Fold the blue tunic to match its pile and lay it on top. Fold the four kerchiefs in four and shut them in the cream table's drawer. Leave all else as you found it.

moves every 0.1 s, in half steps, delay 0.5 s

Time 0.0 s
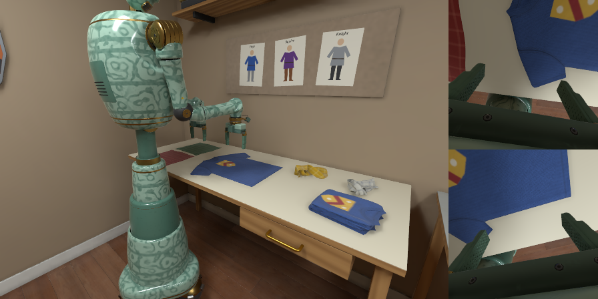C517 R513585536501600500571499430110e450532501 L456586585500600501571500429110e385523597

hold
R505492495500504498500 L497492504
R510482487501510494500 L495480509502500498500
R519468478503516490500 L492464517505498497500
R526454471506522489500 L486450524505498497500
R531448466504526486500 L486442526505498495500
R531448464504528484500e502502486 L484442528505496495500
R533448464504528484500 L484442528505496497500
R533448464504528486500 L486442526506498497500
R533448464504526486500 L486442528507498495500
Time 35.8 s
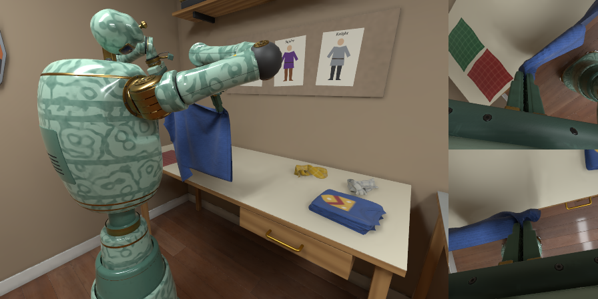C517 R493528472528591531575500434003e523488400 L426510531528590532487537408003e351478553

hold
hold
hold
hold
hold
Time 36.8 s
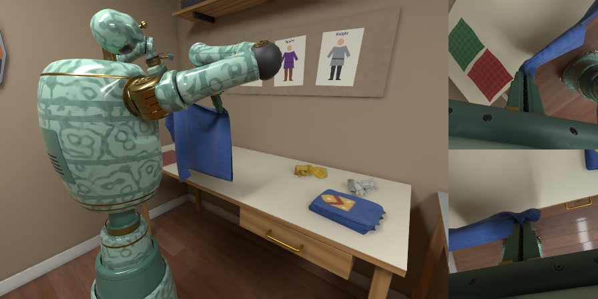C517 R493528472528591531575500434003e523488400 L426510531528590532487537408003e351478553

hold
hold
hold
hold
hold
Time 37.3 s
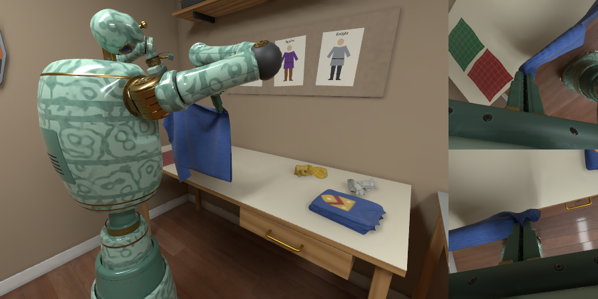C517 R493528472528591531575500434003e523488400 L426510531528590532487537408003e351478553

hold
hold
hold
hold
R500502500 L500502500
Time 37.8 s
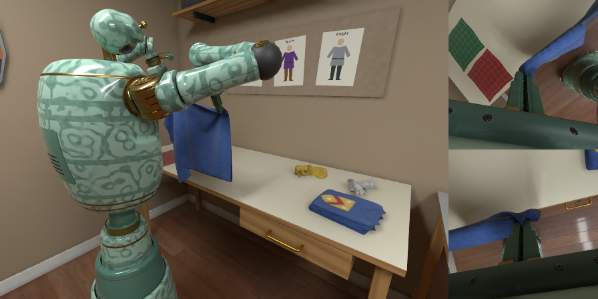C517 R493528472528591531575500434003e523488400 L426510531528590532487537408003e351478553

R500512500 L500512500500500500500
R500526500498500502500 L500524500498500502500
R502542500495500503500 L500540502497500504500
R502552500495500503500 L499554504495500503500
R502558502495500503500 L499558504495500503500
R500558502495500505500 L500556502495500505500
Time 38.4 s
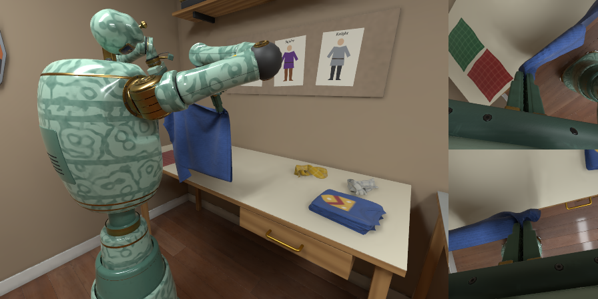C517 R493529472528591531575500434003e523488400 L426511531528590532487537408003e351478553

R502558500495500505500 L500556502495500505500
R502558500495500503500 L500558502495500505500
R502558500495500503500 L500558502495500503500
R502558502495500503500 L499556504495500503500
R502558500495500503500 L499556504495500503500
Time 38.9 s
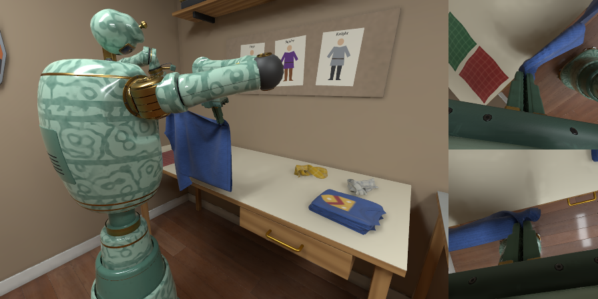C517 R494544473525593527575500434003e525497402 L426525532525593528485532406003e353486556

R502558500495500503500 L500558502495500503500e507544509
R502558500497500504500 L500558502497500506500
R500556502497500506500 L502554502497500506500
R502544500495500503500 L502542502495498503500
R502530500 L500532502
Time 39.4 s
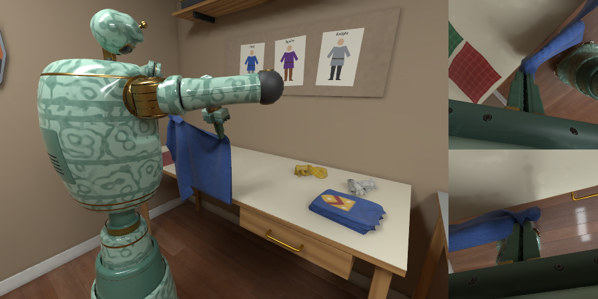C517 R494560473521595523575499434003e526507403 L426541533521595523484526405003e354496559

R500516500 L498516502
R498504498500500500500
hold
hold
hold
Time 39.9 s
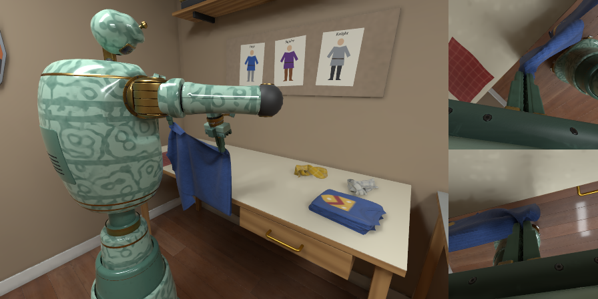C517 R495574474518596519575500434003e527515404 L427555534517597519484522404003e355505560

hold
hold
B502500500
B505500500
L500500500 B508500500
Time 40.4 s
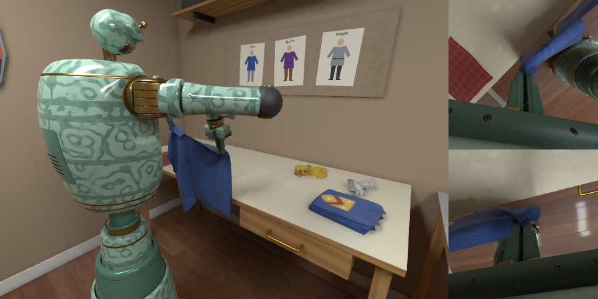C517 R495574474517596520575500434003e527515404 L426555534517597520484522404003e355506560

R502500502 B511500500
B514500500
B516500500
B519500500
B521500500
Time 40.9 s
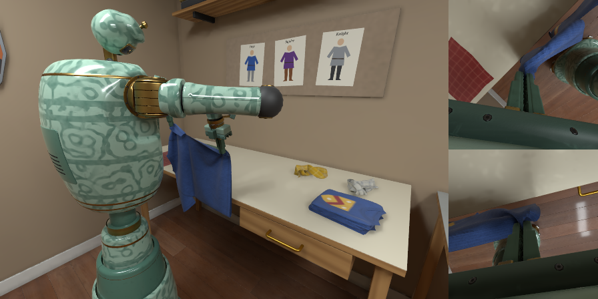C517 R496574475518596520575500434003e528515405 L428555535517597520484522404003e356506562

B523500500
B525500500
B527500500
B528500500
B529500500
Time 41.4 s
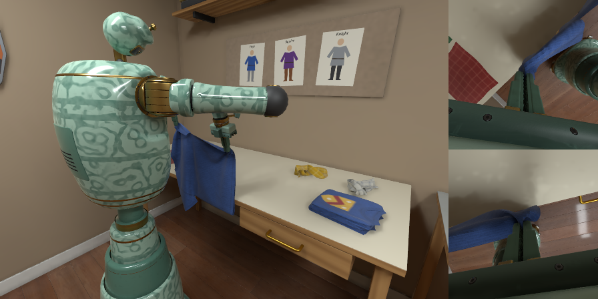C517 R502574482518596520575500434003e534515413 L434555542517597520484522404003e362506569

B529500500
B529500500
B529500500
B529500500
B528500500
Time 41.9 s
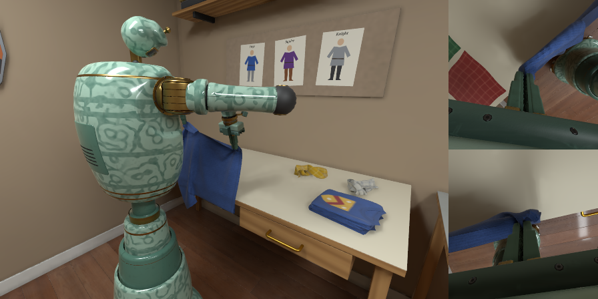C517 R511574492517596520575500434003e542515421 L443555552517597520483522404003e370506578

B527500500
B526500501
B524500501
B522500500
B520500499
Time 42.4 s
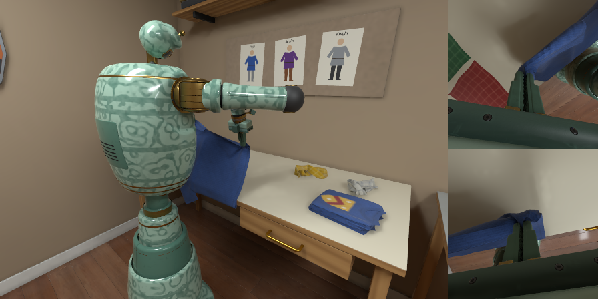C517 R523574505517597520575500434003e554515436 L454555566517597520483522404003e383506592

B518500500
B515500500
B512500500
B510500500
B507500500
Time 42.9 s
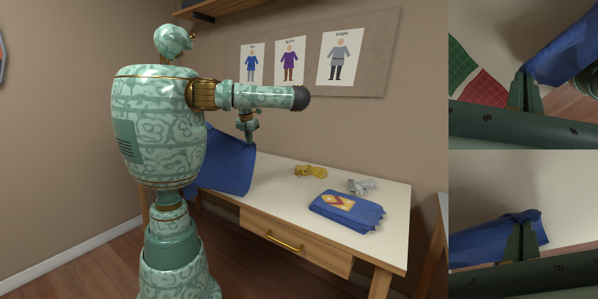C517 R531574515517597519575500434003e563515446 L463555575517597520484522404003e391506602

B504500500
hold
hold
hold
hold
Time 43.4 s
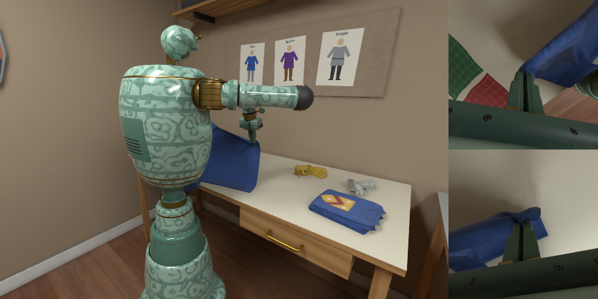C517 R536574520517597520575500434003e567515450 L467555580517597520484522404003e395506607

hold
hold
hold
hold
hold
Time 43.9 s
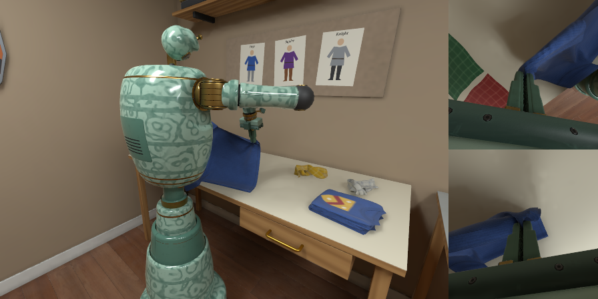C517 R536574520518596520575500434003e567515451 L467555580517597520484522404003e396506607

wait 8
R505506505 L505506505
R510512512502500498500 L510512514502500498500
R517520521 L517520521
R523526525503500496500 L522526527503500496500
R524528528503500496500 L524528530505500497500
R524528528505500497500 L524528530505500497500
R524526528505500497500 L524528528505500497500
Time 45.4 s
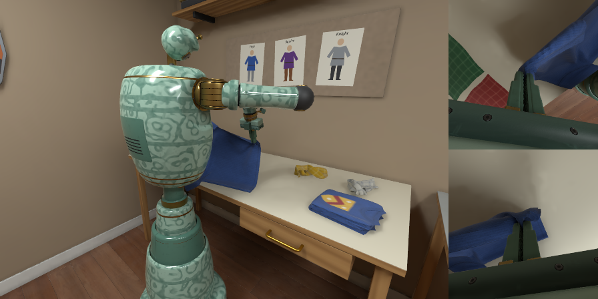C517 R537576521518596520575500434003e567516451 L468557582517596520483523404003e396507607

R524526528505500497500 L524528528505500497500
R524528528505500497500 L524528530505500497500
R525528526505500497500 L524528530505500497500
R525528526503500496500 L522526527505500497500
R524528528503500496500 L522526527505500495500
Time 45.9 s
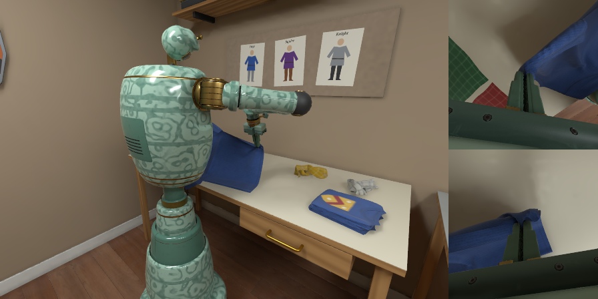C517 R543583529520595522575500434003e567521454 L475565589520595523484526405003e398514607

R524526528505500497500 L524528530
R524526528505500497500 L524528530505500497500
R525528526505500497500 L524528528505500497500
R525528526505500497500 L524528528505500497500
R524526528 L522526529505500497500
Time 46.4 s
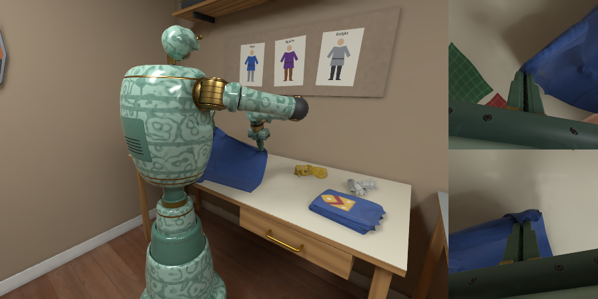C517 R550591536523594525575500434003e566526457 L481572596522594525485529406003e401519607

R524526528503500496500 L522528529505500497500
R524528528505500497500 L524528528505500497500
R524526528505500497500 L524526528505500497500
R525526526505500497500 L524526528505500495500
R524526528505500497500 L524528530
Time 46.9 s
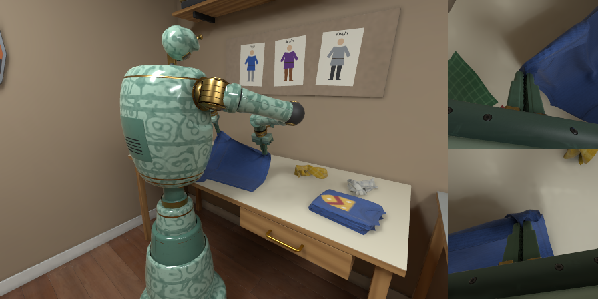C517 R557599545525593528575500434003e564532462 L489581605525593528485532407003e404526605

R524526528503500496500 L524526530503500496500
R524528528503500496500 L524528528505500497500
R525528526505500497500 L522528527505498497500
R525526526505500497500 L522526527505498497500
R525526526503500496500 L524526528505500497500
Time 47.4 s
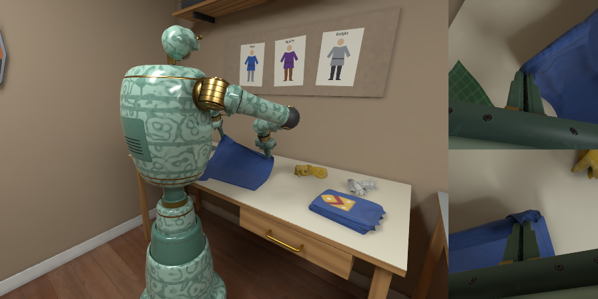C517 R564606552527591531575500434003e562536466 L495588612527591531486535408003e408530604

R523526525503500496500 L524526528505500497500
R519520521505500497500 L519520523505500497500
R514514514e492502517 L512514516
R507506507 L505506507
R502500502500500498500
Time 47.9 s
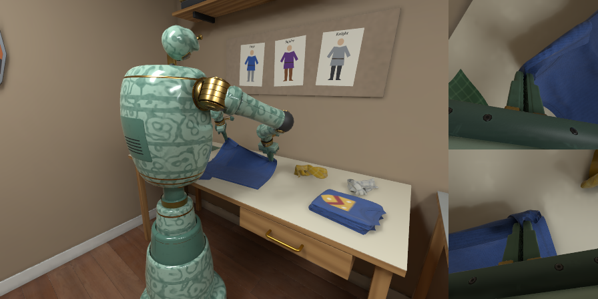C517 R570614560529590533575500434003e558540473 L502596620529590533487538408003e413535602

hold
hold
hold
hold
hold
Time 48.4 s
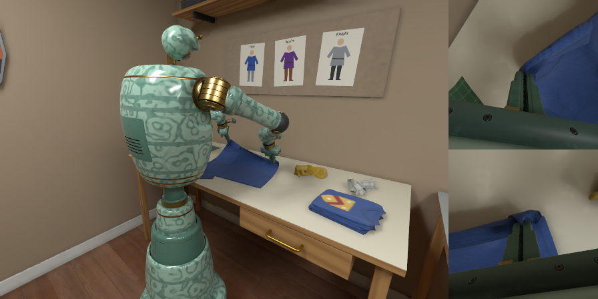C517 R574619564531588535575500434003e555542478 L506601625531589535488540409003e418538600

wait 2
R497498495498500502500 L493500493498500500500
R493500493496500501500 L488502484496498501500
R490500488494498503500 L481504475493498505500
R486500486493498505500 L478506469493498507500
R488500484493498505500 L476508466491498507500
R488500484491498505500 L476510466491498507500
R486502486491498505500 L476512466491498507500
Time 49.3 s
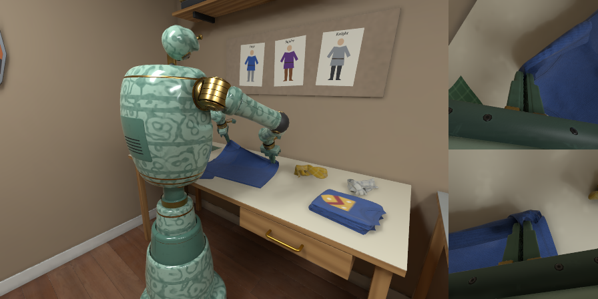C517 R574619563530589534575500434003e555542478 L504601623530589534488539409003e417538600

R488504486493498505500 L476516468491498507500
R490506486493498505500 L478520469491498507500
R491506489493498505500 L480522469491498507500
R491508489493498505500 L482524471491498509500
R490508488493498505500 L480524473491498509500
